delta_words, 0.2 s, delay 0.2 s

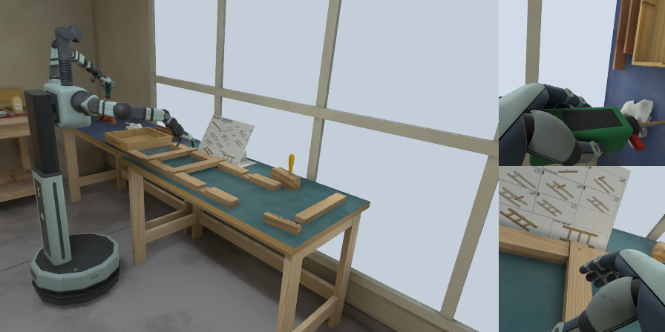R -346 595 2008, -17 89 43, 93 0 38, 77, tips 13 -5 105, 18 84 105, 3 84 106, -11 85 102. L -1040 390 2646, -17 88 44, -90 5 -44, 36, tips 10 -21 105, 22 -68 106, 4 -70 107, -12 -93 101. Base. Camera 766, 2 33 94, 100 -7 0

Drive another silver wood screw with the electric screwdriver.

R right 2 down 1 near 1 tipaway 0 open 1t500500500m500501500r500500500 L right 2 up 1 near 1 tipaway 0 close 15t504463484i498518497m499514497r500501500 B508466481
